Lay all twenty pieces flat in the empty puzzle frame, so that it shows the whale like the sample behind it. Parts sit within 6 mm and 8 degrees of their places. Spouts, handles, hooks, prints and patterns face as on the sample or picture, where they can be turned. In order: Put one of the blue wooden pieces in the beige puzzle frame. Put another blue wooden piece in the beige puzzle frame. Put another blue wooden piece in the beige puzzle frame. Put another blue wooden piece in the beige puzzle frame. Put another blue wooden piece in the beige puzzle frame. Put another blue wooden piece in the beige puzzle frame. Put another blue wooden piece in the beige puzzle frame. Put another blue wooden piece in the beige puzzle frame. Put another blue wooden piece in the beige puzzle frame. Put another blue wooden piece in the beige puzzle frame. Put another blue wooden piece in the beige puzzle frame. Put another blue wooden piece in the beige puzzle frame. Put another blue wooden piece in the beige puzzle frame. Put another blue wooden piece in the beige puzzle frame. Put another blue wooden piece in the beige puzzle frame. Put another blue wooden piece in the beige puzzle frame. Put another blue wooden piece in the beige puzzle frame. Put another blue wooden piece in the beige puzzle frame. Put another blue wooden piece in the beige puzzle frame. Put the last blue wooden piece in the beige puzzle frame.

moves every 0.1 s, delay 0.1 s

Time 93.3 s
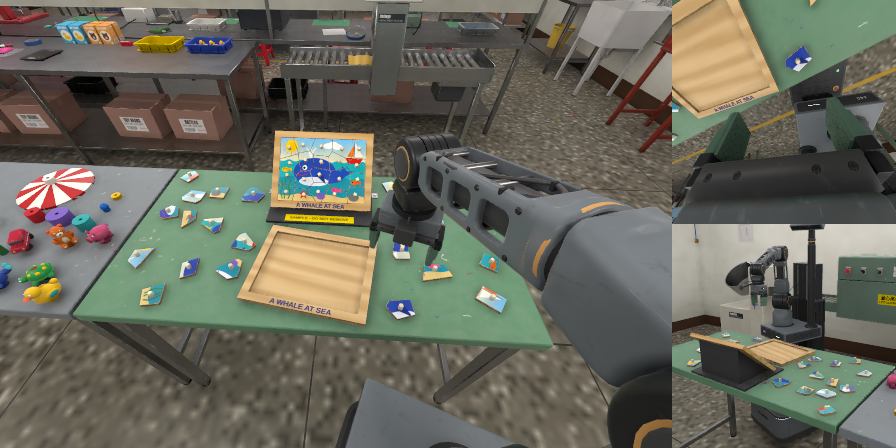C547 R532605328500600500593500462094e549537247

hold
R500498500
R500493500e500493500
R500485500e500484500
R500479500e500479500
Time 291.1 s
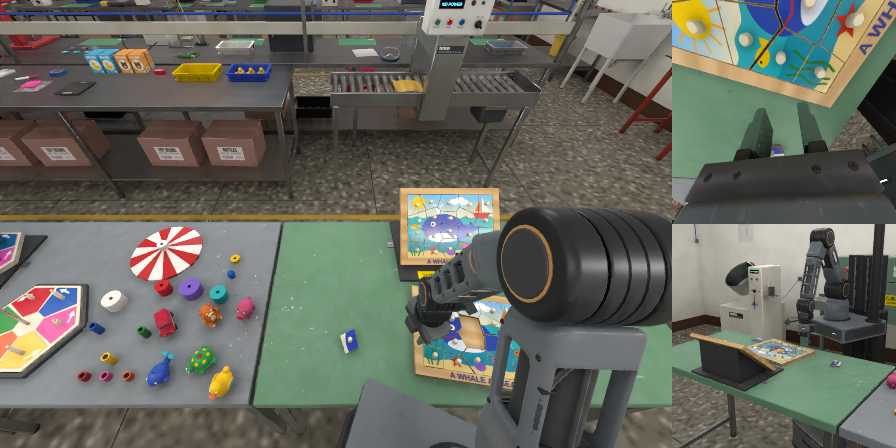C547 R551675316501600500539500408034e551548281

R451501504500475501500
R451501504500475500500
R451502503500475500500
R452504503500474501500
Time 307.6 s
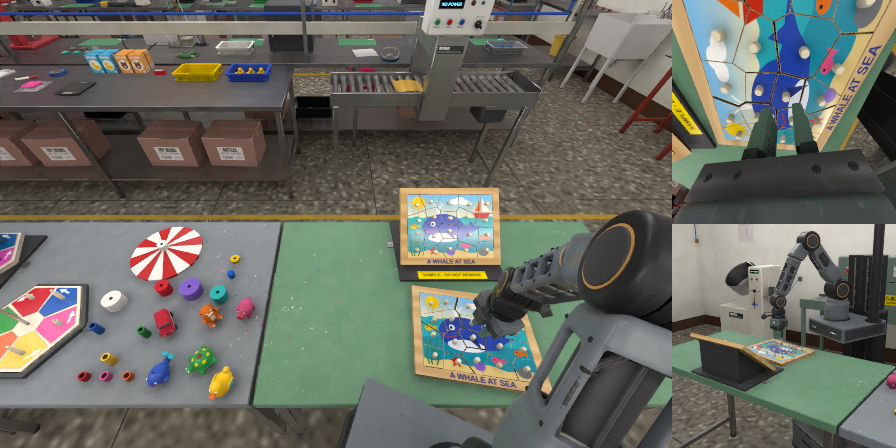C547 R594671318500600500518500402027e572550278

R479460507
R472466509
R464479512
R460491514
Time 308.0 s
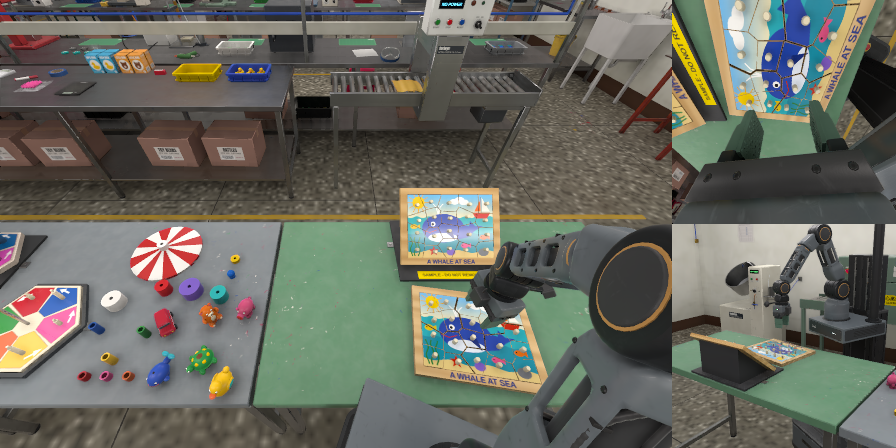C547 R585654321501600500517500402060e562542267

R463498513
R471500510
R482501506
R490501504
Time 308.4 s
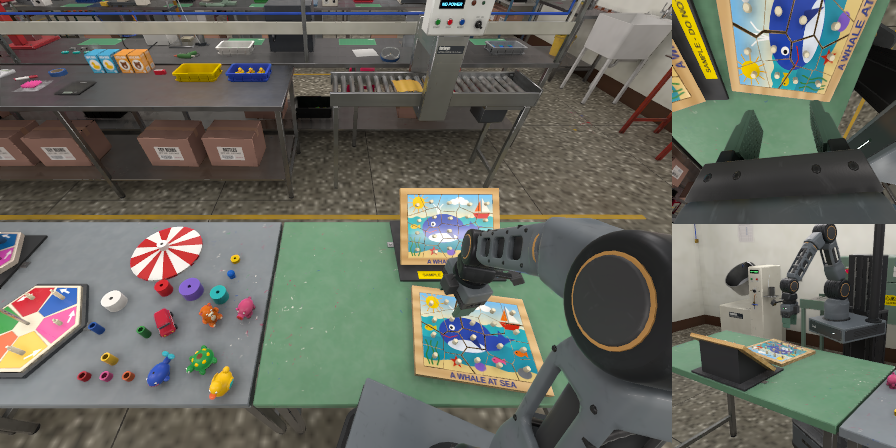C547 R570652326501600500517500402060e557541267

hold
hold
R500500500
hold
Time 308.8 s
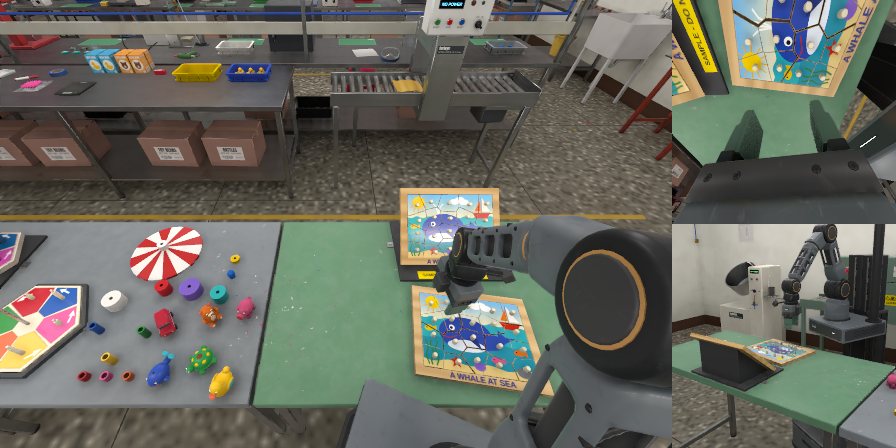C547 R567652327500600500517500402060e556542268

hold
hold
hold
hold
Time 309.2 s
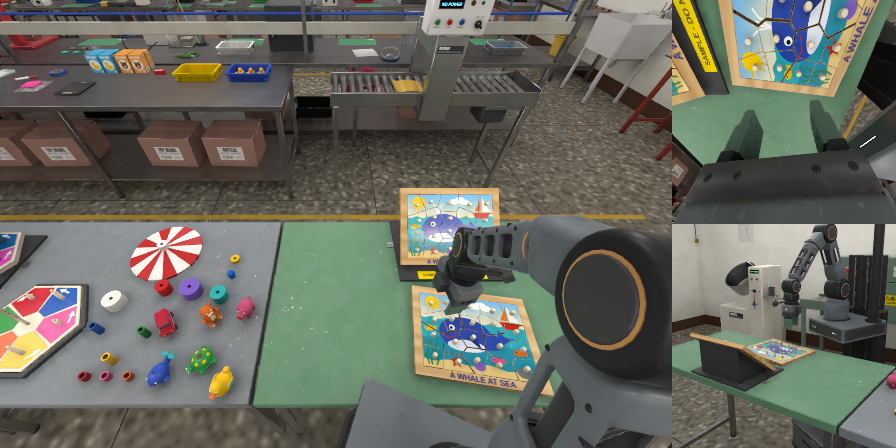C547 R567652327500600500517500402060e556542268

hold
hold
hold
hold
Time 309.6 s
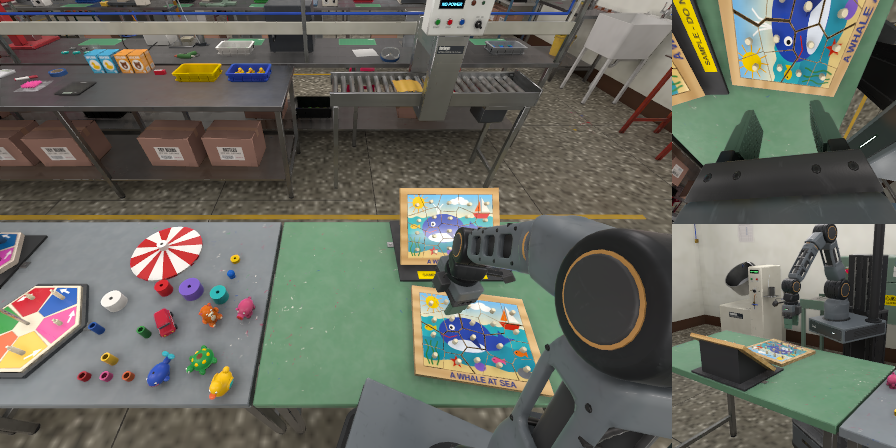C547 R567652327500600500517500402060e556542268

done
